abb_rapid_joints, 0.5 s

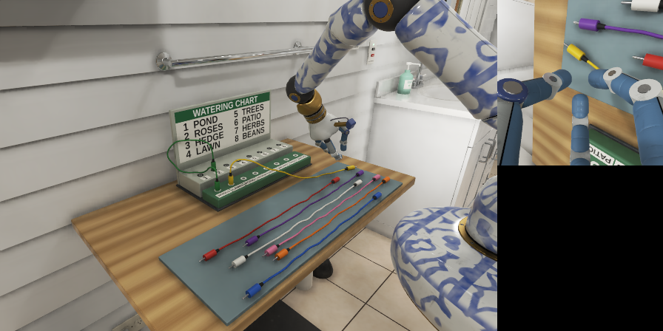R joints -29 44 -30 95 -18 56 -59, 530 -84 85, -10 -58 -81, 23 77 -59, 20, tips 0 -18 147, 16 9 147, -16 9 147. Torso joints 516. Base. Camera -53 631 446, 76 -50 -42, -56 -83 -1
MoveAbsJ [-28.6,43.7,-30.1,95.2,-18.1,55.8,-59.0], vmax, fine, tool0;
g_MoveTo 20.4;
Set_thumb [0.0,-18.3,146.7];
Set_index [15.7,8.9,146.7];
Set_middle [-15.7,9.3,146.7];
Set_torso [515.6];
Set_base [0.0,0.0,0.0];

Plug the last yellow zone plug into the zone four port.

MoveAbsJ [-26.9,46.0,-28.9,94.9,-19.5,55.0,-62.8], vmax, fine, tool0;
g_MoveTo 20.1;
Set_thumb [0.0,-17.7,146.3];
Set_index [16.0,9.0,146.9];
Set_middle [-15.5,9.3,146.7];
Set_base [0.0,-0.1,0.0];
